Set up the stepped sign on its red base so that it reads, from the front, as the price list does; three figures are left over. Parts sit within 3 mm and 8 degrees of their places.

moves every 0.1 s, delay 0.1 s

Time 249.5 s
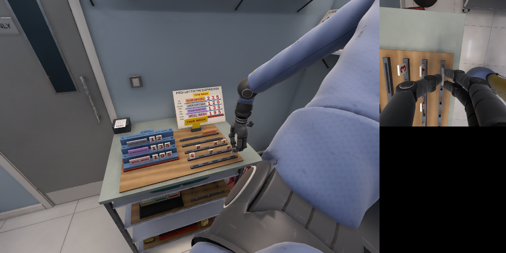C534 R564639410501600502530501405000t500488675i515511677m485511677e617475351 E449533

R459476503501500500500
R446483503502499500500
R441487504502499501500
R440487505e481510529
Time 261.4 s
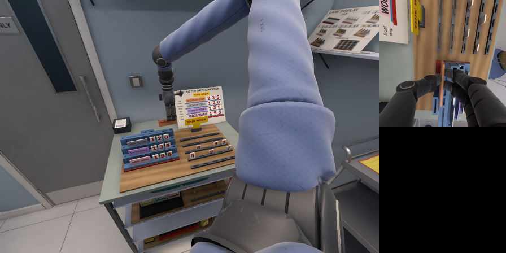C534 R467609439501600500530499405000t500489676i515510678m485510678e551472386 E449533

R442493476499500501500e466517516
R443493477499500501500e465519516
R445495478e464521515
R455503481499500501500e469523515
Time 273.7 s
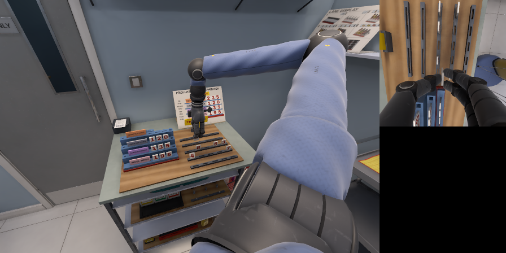C534 R508622419500600502529502404000t500488676i515510678m485511678e608513384 E449533

R475491502e473468502
R476491502e477480504
R472490503e475485507
R464489504e467484509
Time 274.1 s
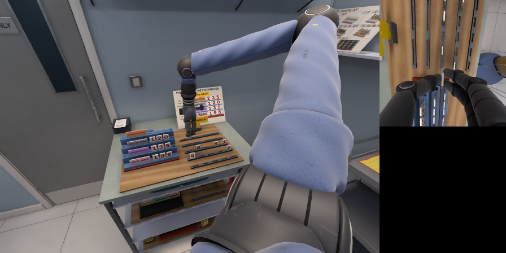C534 R497620420501600502529502404000t500488676i515510678m485511678e595498387 E449533

R458487505501501501500e461483509
R452485505e455481508
R447483506
R444483506
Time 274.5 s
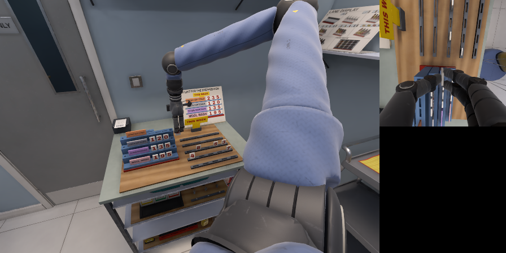C534 R479615422501600502528502404000t500488676i515510678m485511678e576488390 E449533

R444483506
R446484506e454496508
R450487505e458501508
R461498504e464502506
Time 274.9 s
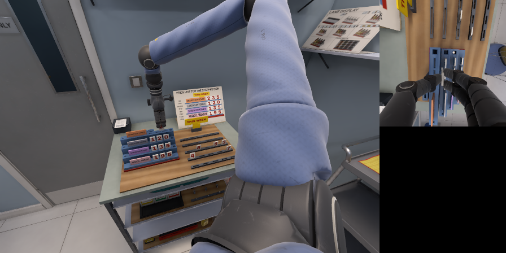C534 R455609426501600502528502404000t500488676i515510678m485511678e553481392 E449533

R472507503
R486512501
R496512499
R501508498
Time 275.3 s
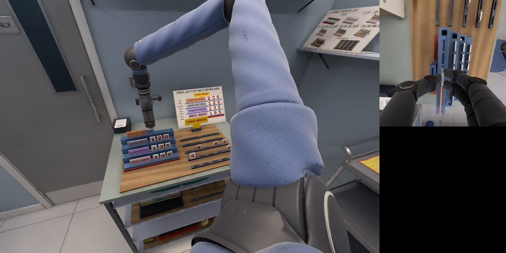C534 R442611427500600502528502404000t500488676i515510678m485511678e540481394 E449533

R502503498
hold
R500499499
hold
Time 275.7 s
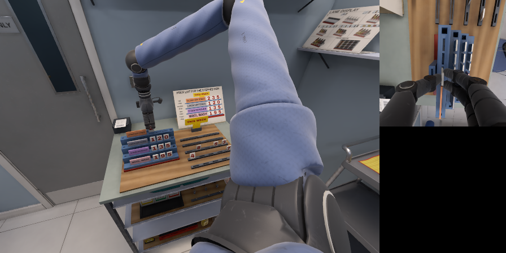C534 R442614427500600502528502404000t500488676i515510678m485511678e540483394 E449533

hold
hold
R500499498499501500500
R500501499498501500500
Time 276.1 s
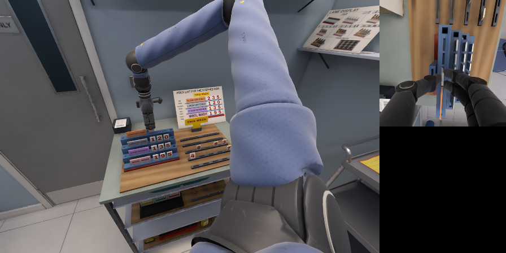C534 R442614427500600502528502404000t500488676i515510678m485511678e540483394 E449533

R500502500497500500500
R500503500497500500500
R500503499
R500504498
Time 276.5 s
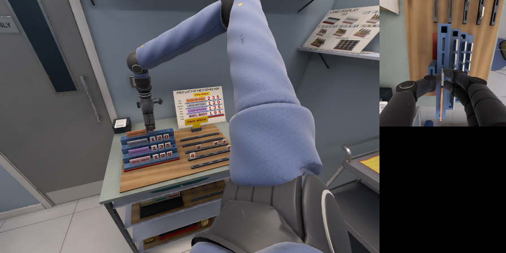C534 R442616428500600498528498404000t500488676i515510678m485511678e539484395 E449533

R500504498500500500500
R500504499
R500503499
R500502498
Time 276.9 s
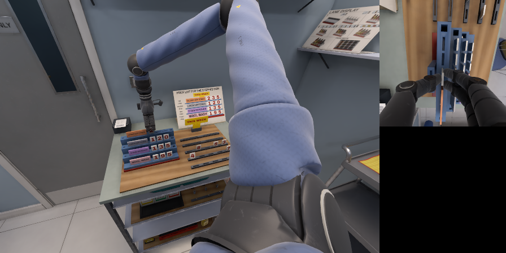C534 R442618428500600498528498404000t500488676i515510678m485511678e538485396 E449533

R500501498
hold
hold
Rt500505498i500496498m500495498
Rt500501500i500499500m500499500
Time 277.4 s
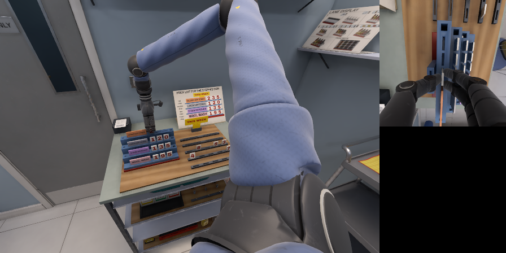C534 R442619428500600498528498404000t500488676i515510678m485511678e538486396 E449533

Rt500499500i500501500m500502500
Rt500497500i500503500m500503500
Rt500496500i500504500m500504500
Rt500496500i500504500m500504500
Ri500505500m500504500
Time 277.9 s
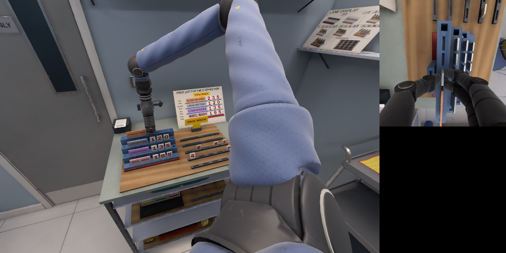C534 R442619428500600498528498404006t500485676i515513678m485513678e538486396 E449533

hold
Rt500499500
hold
R500494499
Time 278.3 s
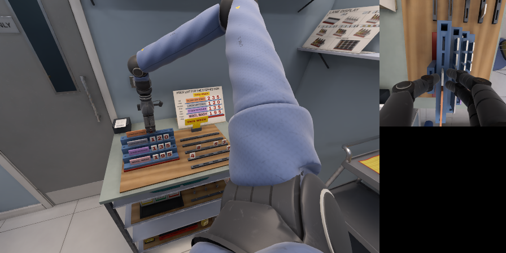C534 R442619428500600498528498404013t500482676i515517678m485517678e538486396 E449533

R500487499
R504479498
R510473499
R522477500
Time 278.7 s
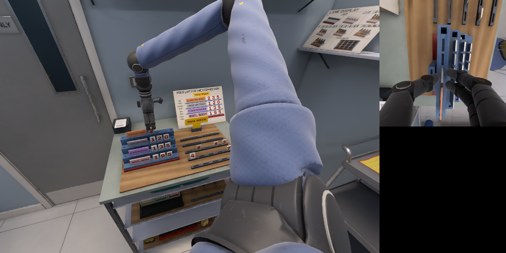C534 R443613427500600498528498404013t500482676i515517678m485517678e540484395 E449533

R537491502
R549505503e542514502
R557512504501500499500e549519502
R560514504
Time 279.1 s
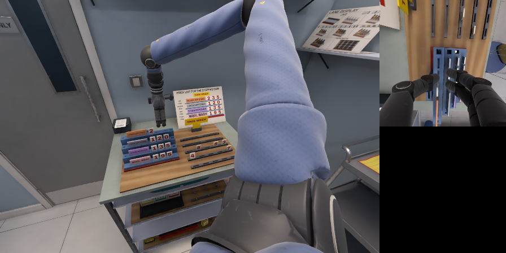C534 R460611430499600498528498404014t500482676i515517678m485517678e555484393 E449533

R560514504
R558513504
R556513503501499499500
R553512504
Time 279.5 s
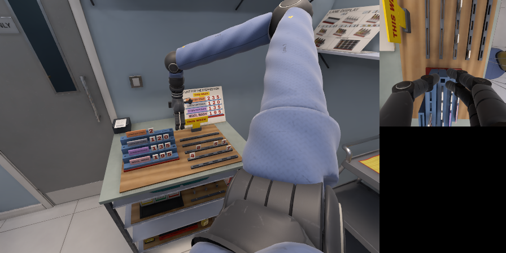C534 R486617432499600499528499404014t500482676i515517678m485517678e578493391 E449533

R548511503501500499500
R543509503501500499500e532515490
R543509503e520490483
R547510503e510466476
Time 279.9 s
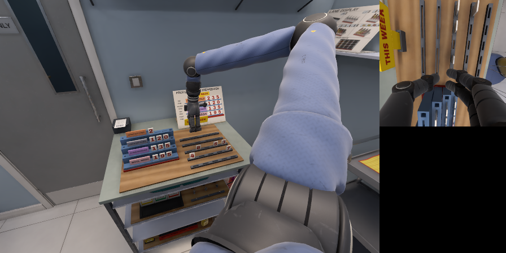C534 R505623434499600500529500404014t500482676i515517678m485517678e597503387 E449533

R553510503501500499500e511467474
R558511504e522485476
R561513505502500500500e527497478
R561514506
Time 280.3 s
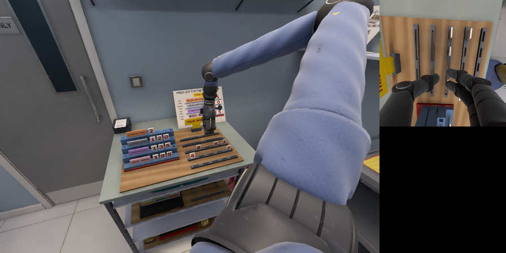C534 R529629436499600501529501404014t500482676i515518678m485517678e605492376 E449533

R558514505
R550518503
R539521502501499499500
R522520501
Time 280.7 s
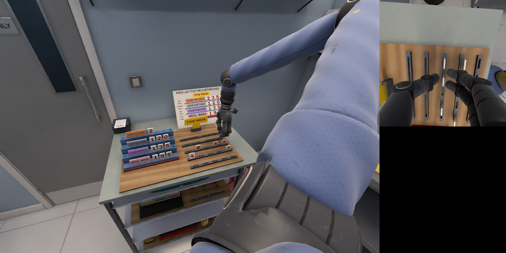C534 R552637439499600501529502404014t500482676i515518678m485517678e613490368 E449533

R508515499
R501508498
R500502498
hold
